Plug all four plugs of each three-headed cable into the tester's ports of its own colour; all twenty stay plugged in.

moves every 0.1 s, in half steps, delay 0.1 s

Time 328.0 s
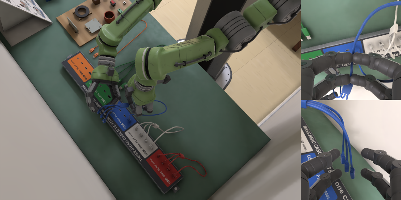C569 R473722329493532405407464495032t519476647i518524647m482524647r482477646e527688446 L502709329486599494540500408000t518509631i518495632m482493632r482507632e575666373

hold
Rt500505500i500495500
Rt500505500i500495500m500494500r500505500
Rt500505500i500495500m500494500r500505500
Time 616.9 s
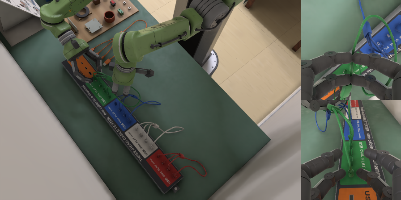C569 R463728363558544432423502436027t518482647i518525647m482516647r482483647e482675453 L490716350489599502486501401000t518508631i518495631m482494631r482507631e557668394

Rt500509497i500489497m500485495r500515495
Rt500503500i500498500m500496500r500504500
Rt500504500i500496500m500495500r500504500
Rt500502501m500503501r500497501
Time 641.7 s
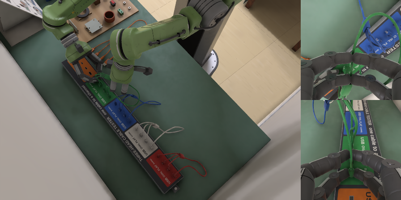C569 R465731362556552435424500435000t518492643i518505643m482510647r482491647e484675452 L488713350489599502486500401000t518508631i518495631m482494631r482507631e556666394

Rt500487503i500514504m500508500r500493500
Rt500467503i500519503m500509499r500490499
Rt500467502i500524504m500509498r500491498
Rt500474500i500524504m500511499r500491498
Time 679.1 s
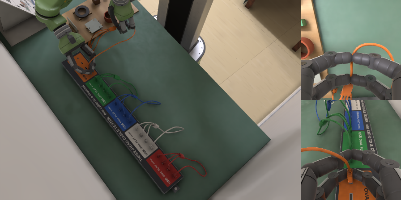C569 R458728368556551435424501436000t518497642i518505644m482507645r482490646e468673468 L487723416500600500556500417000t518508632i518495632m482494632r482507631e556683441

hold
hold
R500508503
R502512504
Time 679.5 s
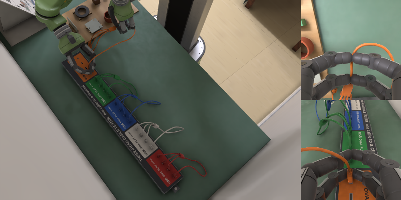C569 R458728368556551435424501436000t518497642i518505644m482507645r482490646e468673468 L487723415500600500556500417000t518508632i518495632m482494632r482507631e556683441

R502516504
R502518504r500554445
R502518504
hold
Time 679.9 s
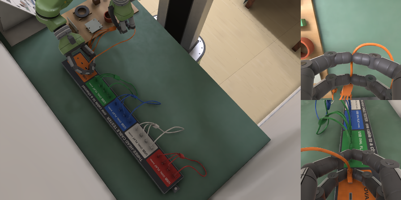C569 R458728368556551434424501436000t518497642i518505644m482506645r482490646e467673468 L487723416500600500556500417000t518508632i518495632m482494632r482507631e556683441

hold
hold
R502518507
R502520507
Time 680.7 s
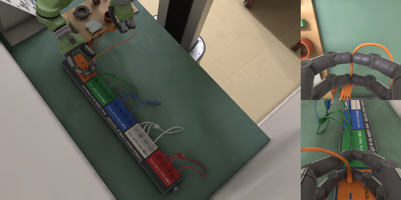C569 R458729368556550434423501436000t518497642i518505644m482506645r482490646e467673468 L487723416500600500556500417000t518508632i518495632m482494632r482507631e556683441

Rt500517489i500470479m500465476r500538475
Rt500511493i500478487m500472484r500530483
Rt500505497i500487493m500481491r500522490
R504526508t500499500i500497499m500490496r500513495
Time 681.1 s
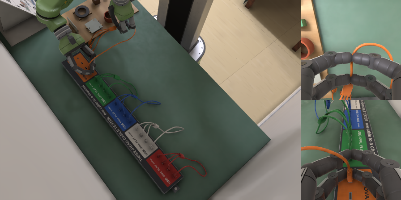C569 R458729368556551434423501436000t518494643i518505644m482507646r482489647e467673468 L487723416500600500556500417000t518508632i518495632m482494632r482507631e556683441

Rt500495502i500504502m500496499r500507498
Rt500496501
Ri500503501
Rt500517490i500476484m500470481r500533481
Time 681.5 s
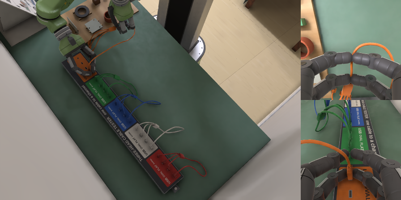C569 R458731369556551434423501436002t518490644i518508646m482508646r482489647e467674468 L487723416500600500556500417000t518508632i518495632m482494632r482507631e556683441

Rt500533476i500457461m500452458r500550458
Rt500537469i500454449m500447443r500555443
Rt500532474i500458457m500449450r500553449
Rt500526480i500463466m500453459r500548459
Rt500520486i500469475m500459469r500543468
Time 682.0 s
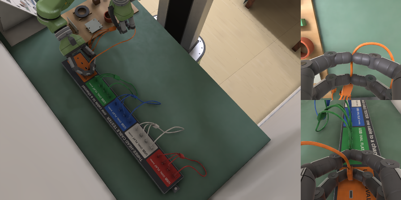C569 R458731369556551434424501436000t518496641i518504642m482507645r482491646e467674468 L487723415500600500556500417000t518508632i518495632m482494632r482507631e556683441

Rt500514490i500476483m500465477r500537476
Rt500508495i500484490m500472485r500529484
Rt500502498i500493496m500481491r500520490
R503506502t500496501i500502501m500490496r500511496
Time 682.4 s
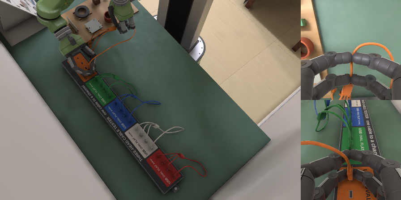C569 R458731369556551434424501436000t518494641i518504642m482508646r482490646e467674468 L487723415500600500556500417000t518508632i518495632m482494632r482507631e556683441

R503500500t500493503i500507504m500495499r500506499
R503496500m500495498r500506498
Rt500509497i500488494m500478489r500523489
Rt500528483i500463471m500458468r500544467
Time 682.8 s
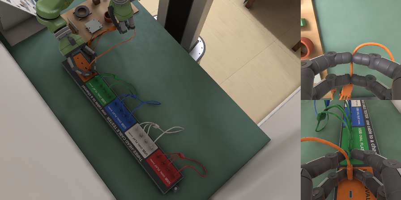C569 R458731369556551435424502436006t518487644i518510646m482509647r482489647e467673468 L486723415500600500556500417000t518508632i518495632m482494632r482507631e556683441

Rt500539468i500452447m500447443r500555442
Rt500532474i500459458m500449449r500553448
Rt500526481i500464469m500454460r500548459
Rt500510494i500480488m500469480r500533479
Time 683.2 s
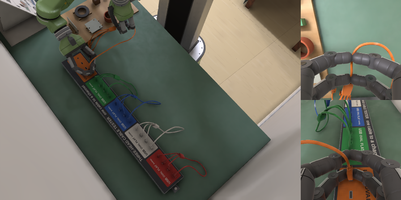C569 R458731368556551435424502435000t518495640i518504641m482507645r482490646e467673468 L487723415500600500556500417000t518508632i518495632m482494632r482507631e556683441

Rt500476505i500518505m500507498r500494498
Rt500458506i500527508m500511498r500489498
Ri500529508m500511498r500489498
Ri500529505m500514499r500487498
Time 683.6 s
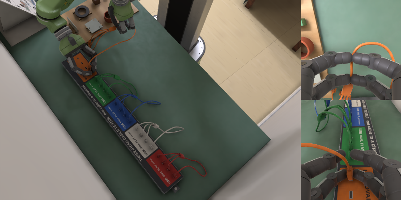C569 R458731369556551435424502435037t518467646i518520647m482513643r482485644e467673468 L487723415500600500556500417000t518508632i518495632m482494632r482507631e556683441

Ri500525501m500515502r500487501
Ri500522498m500510503r500492502
Ri500519496r500496503
Rt500501500
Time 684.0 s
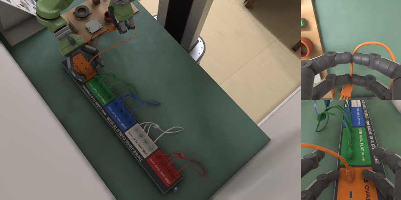C569 R458731368556551435424502435080t518453647i518549649m482528646r482472645e467673468 L487723415500600500556500417000t518508632i518495632m482494632r482507631e556683441

Ri500507498r500501501
hold
hold
R502486504
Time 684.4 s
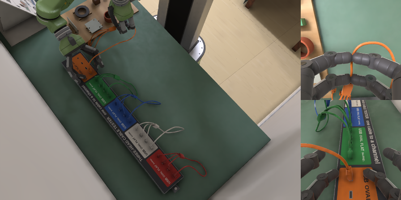C569 R458731368556551435424502435088t518454647i518558647m482528646r482472647e467673468 L487723415500600500556500417000t518508632i518495632m482494632r482507631e556683441

R501472506
R501466506
R502468507
R502478504
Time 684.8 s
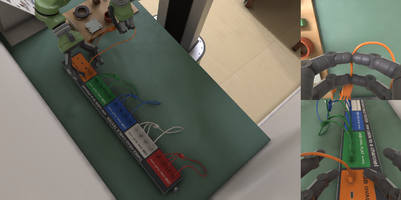C569 R458725369556551435424501436088t518454647i518558647m482528646r482472647e469673470 L487723415500600500556500417000t518508632i518495632m482494632r482507631e556683441

hold
hold
hold
hold
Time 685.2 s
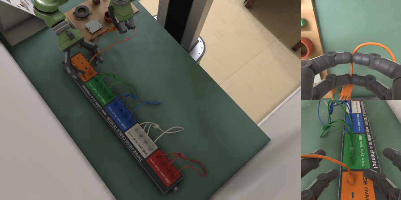C569 R458724369556551435424502436088t518454647i518558647m482528646r482472647e469673470 L486723415500600500556500417000t518508632i518495632m482494632r482507631e556683441

R502498504
hold
hold
hold
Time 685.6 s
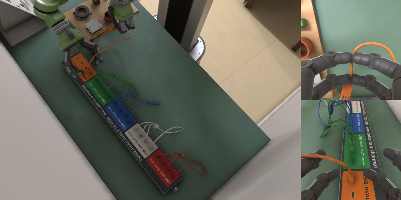C569 R458724370556551435424502436088t518454647i518558647m482528646r482472647e469673470 L487723415500600500556500417000t518508632i518495632m482494632r482507631e556683441

Rt500520500i500482500m500486501r500514501
Rt500531501i500473501m500486502
Rt500531500i500477502m500485501r500515500
Ri500481501m500488499r500512499
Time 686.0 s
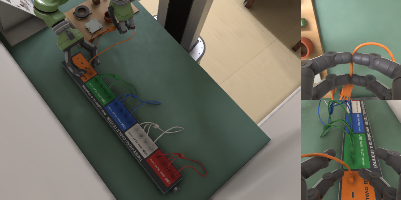C569 R458724370556551435424502435040t518481648i518536648m482516648r482484648e469673470 L487723415500600500556500417000t518508632i518495632m482494632r482507631e556683441

Rt500508499i500482500
Ri500481499
Ri500484498
Rm500496499r500503499
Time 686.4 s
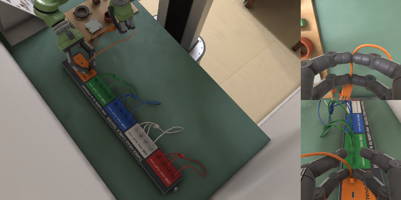C569 R458724370556551435424502435012t518488647i518516648m482510647r482491647e469673470 L487723415500600500556500417000t518508632i518495632m482494632r482507631e556683441

Rm500495498r500504498
Rm500494498r500505497
Rm500493497r500506496
Rm500492497r500507496
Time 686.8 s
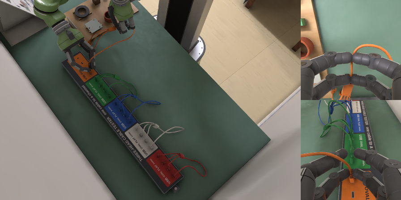C569 R458724370556551435424502435008t518488647i518512647m482509647r482491646e469673470 L487723415500600500556500417000t518508632i518495632m482493632r482507631e556683441

Rt500503500i500497500m500499500r500500501
Rt500505500i500495500r500499500
Rt500505500
Rt500505500i500495500
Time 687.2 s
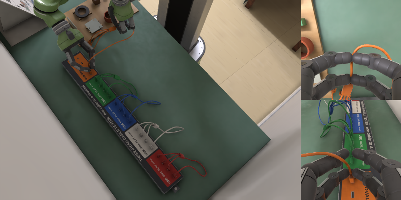C569 R458724370556551435424502435000t518492647i518508647m482509647r482490647e469673470 L487723415500600500556500417000t518508632i518495632m482493632r482507631e556683441

Rt500505500i500495500
Rt500506500i500495500
Rt500506499i500493499
Rt500511495i500485493m500486494r500512495
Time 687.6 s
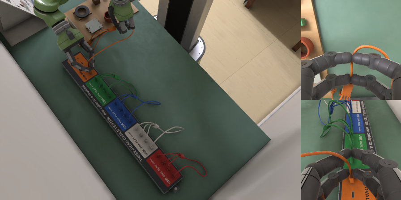C569 R458724370556551435424502435000t518495648i518507648m482509647r482490646e469673470 L487723415500600500556500417000t518508632i518495632m482493632r482507631e556683441

Rt500528481i500461472m500462474r500536477
Rt500541466i500447447m500448451r500551454
Rt500543460i500445438m500446442r500553446
Rt500542461
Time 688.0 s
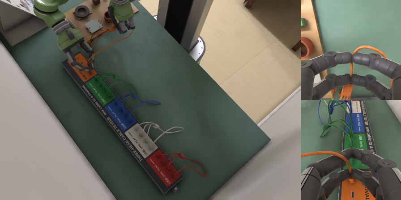C569 R458724370556551435424502435000t518498646i518506647m482507646r482493645e469673470 L486723415500600500556500417000t518508632i518495632m482493632r482507631e556683441

Rt500541462r500551447
hold
R502500501
R503504500m500447443
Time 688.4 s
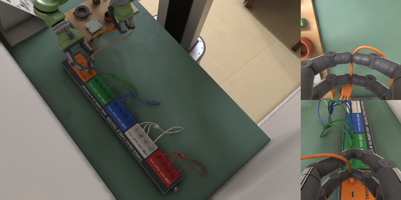C569 R458724370556551435424501436000t518499645i518507647m482507646r482494645e469673470 L486723415500600500556500417000t518508632i518495632m482493632r482507631e556683441

R503508500t500539465i500445441m500448446r500549450
R503512500t500535472i500449452m500451456r500546460
R503516502t500536470i500448449m500451454r500546458
R503520502t500539466i500446442m500448447r500549451
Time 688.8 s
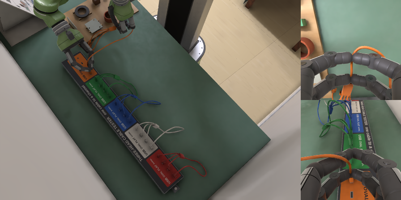C569 R458724369556551434424501436000t518498646i518507648m482507646r482493645e468673470 L487723416500600500556500417000t518508632i518495632m482493632r482507631e556683441

R503522502t500540463i500445438m500447443r500551448
hold
hold
hold
R505522504
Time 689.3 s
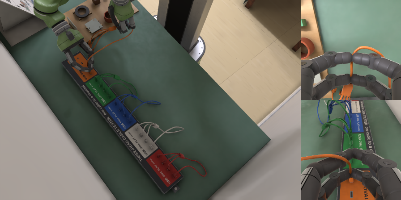C569 R458724369556551434424501436000t518499645i518507647m482506646r482493645e468673469 L487723416500600500556500417000t518508632i518495632m482493632r482507631e556683441

R505524504t500540464
R505526504
R506524502
Rm500448444
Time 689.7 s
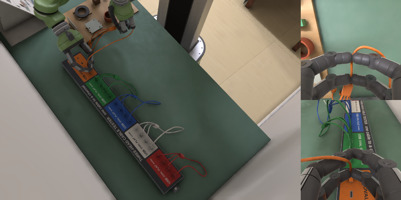C569 R458725369556550434423501436000t518499645i518507647m482506645r482494645e468673469 L487723416500600500556500417000t518508632i518495632m482493632r482507631e556683441

hold
hold
hold
R505500504
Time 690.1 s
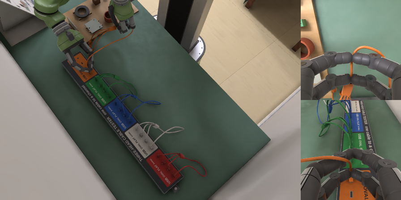C569 R458725369556551434423501436000t518499645i518507647m482506645r482494645e468673469 L487723416500600500556500417000t518508632i518495632m482493632r482507631e556683441

R505478504
R503468500
R502468501r500550447
R504480505
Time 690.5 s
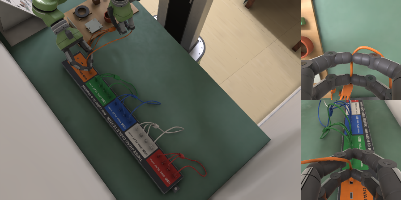C569 R458721369556551435424502435000t518499645i518507647m482506646r482494645e469672470 L486723415500600501556500417000t518508632i518495632m482493632r482507631e556683441

R503486502
R502494501
hold
hold
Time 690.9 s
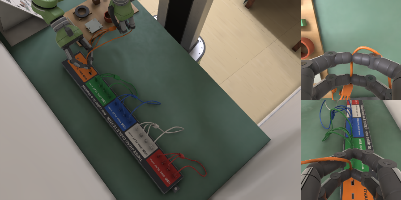C569 R458719370556551435424502436000t518499645i518507647m482506646r482494645e469672471 L487723415500600500556500417000t518508632i518495632m482493632r482507631e556683441

hold
hold
R500508503
R499518504
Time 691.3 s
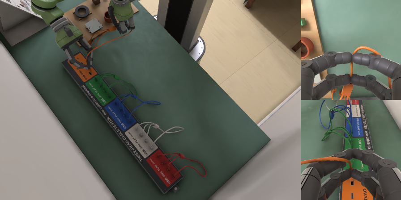C569 R458720370556551435424502435000t518499645i518507647m482506646r482494645e469672471 L487723415500600500556500417000t518508632i518495632m482493632r482507631e556683441

hold
R499504502
hold
hold
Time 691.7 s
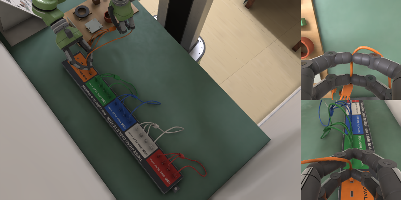C569 R457722370556551435424502435000t518499645i518507647m482506646r482494645e468672470 L486723415500600500556500417000t518508632i518495632m482493632r482507631e556683441

hold
R503500502
R502502501
R502504501
R502504501
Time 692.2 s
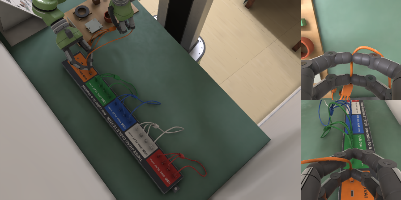C569 R457723370556551435424502435000t518499645i518507647m482506646r482494645e468672470 L487723415500600500556500417000t518508632i518495632m482493632r482507631e556683441

R502506501
R502506501
R503506502
R503508502
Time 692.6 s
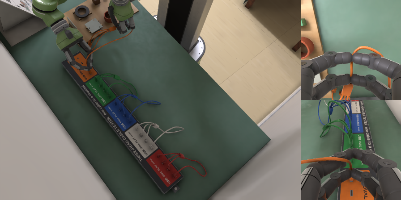C569 R457723370556551435424501436000t518499645i518507647m482506646r482494645e468673470 L487723416500600500556500417000t518508632i518495632m482493632r482507631e556683441

hold
hold
hold
R503500502
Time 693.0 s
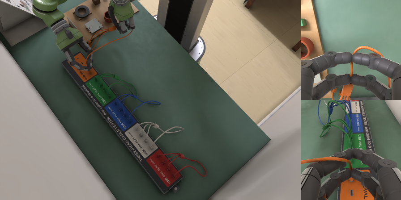C569 R457723370556551435423501436000t518499645i518507647m482506646r482494645e468673470 L487723415500600500556500417000t518508632i518495632m482493632r482507631e556683441

R503494502
R502492501
R502492501
hold
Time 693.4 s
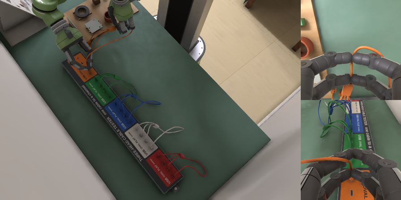C569 R457723370556551435424502435000t518499645i518507647m482506646r482494645e468672470 L486723415500600500556500417000t518508632i518495632m482493632r482507631e556683441

hold
hold
hold
R502500501
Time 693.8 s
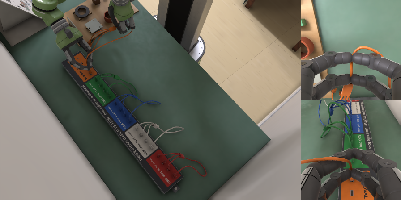C569 R457722370556551435424502435000t518499645i518507647m482506646r482494645e468672470 L487723415500600500556500417000t518508632i518495632m482493632r482507631e556683441

hold
R502502501
R502502501
R502502501
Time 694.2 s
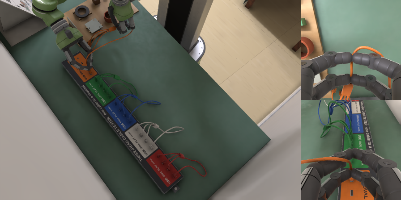C569 R457723370556551435424502436000t518499645i518507647m482506646r482494645e468673470 L487723415500600500556500417000t518508632i518495632m482493632r482507631e556683441

R503502502
hold
hold
R502502501
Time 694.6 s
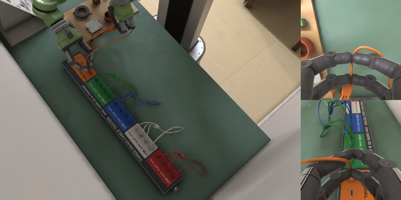C569 R457723370556551435424501436000t518499645i518507647m482506646r482494645e468673470 L487723415500600500556500417000t518508632i518495632m482493632r482507631e556683441

hold
R503504502
hold
hold
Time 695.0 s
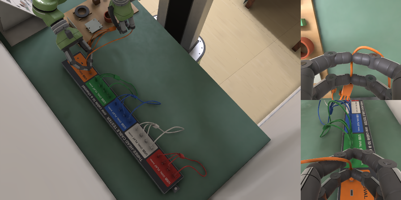C569 R457723370556551435424501436000t518499645i518507647m482506646r482494645e468673470 L487723415500600500556500417000t518508632i518495632m482493632r482507631e556683441

hold
hold
R503504502500504500500
R503502502500506500500
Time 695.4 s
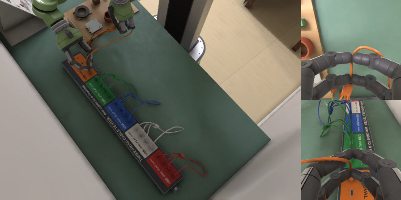C569 R457723370555551434423501436000t518499645i518507647m482506646r482494645e469673471 L487723415500600500556500417000t518508632i518495632m482493632r482507631e556683441

R503502502500508500500
R503502502500508500500
hold
hold
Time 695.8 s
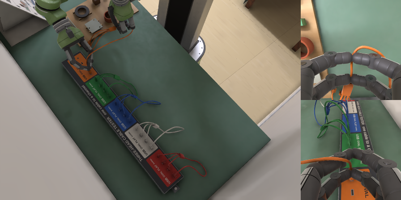C569 R457723370552551431420501440000t518499645i518507647m482506646r482494645e471674473 L487723415500600500556500417000t518508632i518495632m482493632r482507631e556683441

hold
R502504501
hold
R503506502
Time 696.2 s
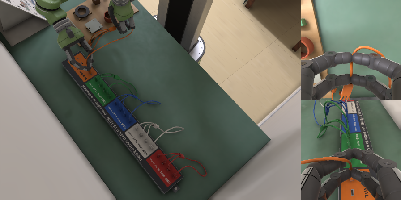C569 R457723370552551431420501440000t518499645i518507647m482506646r482494645e470674473 L487723415500600500556500417000t518508632i518495632m482493632r482507631e556683441

R504510501
R504512501
R503512502
R503514502
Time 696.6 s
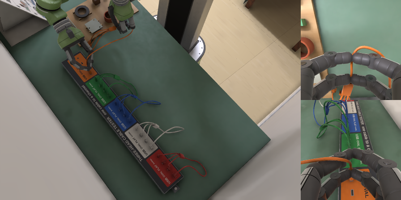C569 R457724370552551431420501440000t518499645i518507647m482506646r482494645e470674473 L487723416500600500556500417000t518508632i518495632m482493632r482507631e556683441

hold
hold
R505514504
R506518502
R506520502
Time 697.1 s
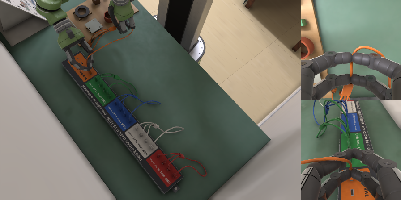C569 R457724370552550431420501440000t518499645i518507647m482506646r482494645e470675473 L487723416500600500556500417000t518508632i518495632m482493632r482507631e556683441

R505522504503500500500
R506524505
R508526503
hold
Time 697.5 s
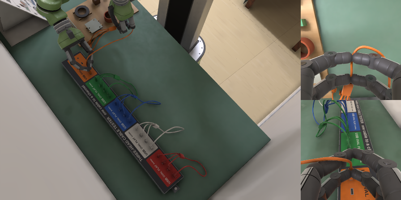C569 R457725370552550431420500441000t518499645i518507647m482506646r482494645e470675472 L487723416500600500556500417000t518508632i518495632m482493632r482507631e556683441

hold
hold
hold
hold
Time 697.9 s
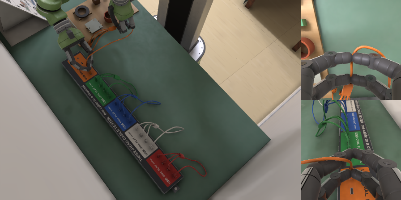C569 R457725370551551431420500441000t518499645i518507647m482506646r482494645e470675472 L487723416500600500556500417000t518508632i518495632m482493632r482507631e556683441

hold
hold
hold
hold
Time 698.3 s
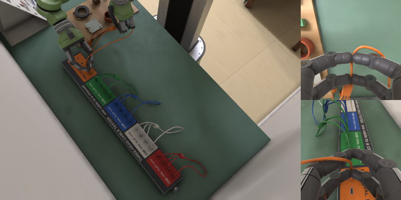C569 R457725370551551431420500441000t518499645i518507647m482506646r482494645e470675472 L487723416500600500556500417000t518508632i518495632m482493632r482507631e556683441

hold
hold
R510524503
R512524501
R513528502
